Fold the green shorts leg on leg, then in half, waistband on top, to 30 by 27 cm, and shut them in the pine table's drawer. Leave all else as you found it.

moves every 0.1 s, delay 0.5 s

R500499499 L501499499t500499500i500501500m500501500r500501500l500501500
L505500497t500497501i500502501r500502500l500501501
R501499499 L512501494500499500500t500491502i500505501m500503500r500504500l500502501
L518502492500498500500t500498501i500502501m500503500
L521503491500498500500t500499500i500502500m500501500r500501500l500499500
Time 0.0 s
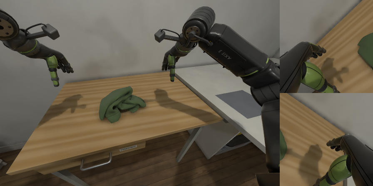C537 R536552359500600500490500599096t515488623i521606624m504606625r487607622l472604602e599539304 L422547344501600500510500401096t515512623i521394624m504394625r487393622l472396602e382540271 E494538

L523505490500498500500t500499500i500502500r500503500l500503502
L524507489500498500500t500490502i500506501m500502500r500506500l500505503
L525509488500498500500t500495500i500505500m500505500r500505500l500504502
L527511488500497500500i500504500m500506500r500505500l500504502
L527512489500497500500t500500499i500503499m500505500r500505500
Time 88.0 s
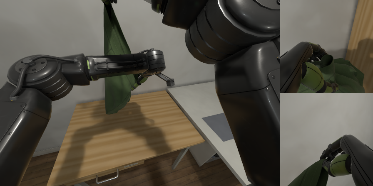C537 R474487370511567573510426566000t516545622i523554625m505554624r488549622l472551609e533500292 L497568362445582517475504403073t515497624i521409625m504409625r488408621l472406607e446527302 E494538

hold
Ll500499500
hold
hold
hold
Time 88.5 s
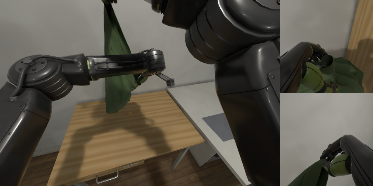C537 R474487370511567573510426566000t516545622i523554625m505554624r488549622l472551609e533500292 L497568362445582517475504403074t515498624i521409625m504409625r488408621l473407608e446527302 E494538

hold
hold
hold
hold
hold
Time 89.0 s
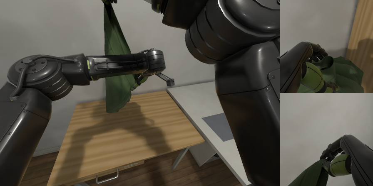C537 R474487370511567573510426566000t516545622i523554625m505554624r488549622l472551609e533500292 L497568362445582517475504403074t515498624i521409625m504409625r488408621l473407608e446527302 E494538

hold
hold
hold
hold
hold
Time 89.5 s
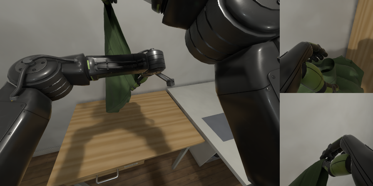C537 R474487370511567573510426566000t516545622i523554625m505554624r488549622l472551609e533500292 L497568362445582517475504403074t515498624i521409625m504409625r488408621l473407608e446527302 E494538

Lt500496500i500503500m500501500r500507500l500505501
Lt501490501i500506501m500503500
Lt500495500i500503500m500501500l500504501
Lt500501500i500499500m500501500r500498500l499496499
Lt500501500i500501500m500501500r500503500l499500499
Lt500493500i500505500m500503500
Lt500497500i500502500m500501500r500503500l500502499
Lt500489499i500505500m500503500r500502500l500500499
Lt500500499i500501500m500501500r500503500l500502500
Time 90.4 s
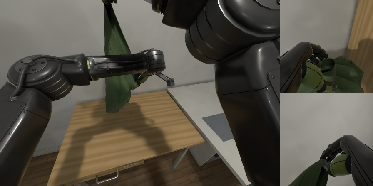C537 R474487370511567573510426566000t516545622i523554625m505554624r488549622l472551609e533500292 L497568362445582517475504403066t515492625i521412625m504410625r488414621l474415610e446527302 E494538

Lt500493500i500505500m500503500
Lt500502500i500503500m500505500
hold
Lt500501500m499500500
Lt500501500m500502500
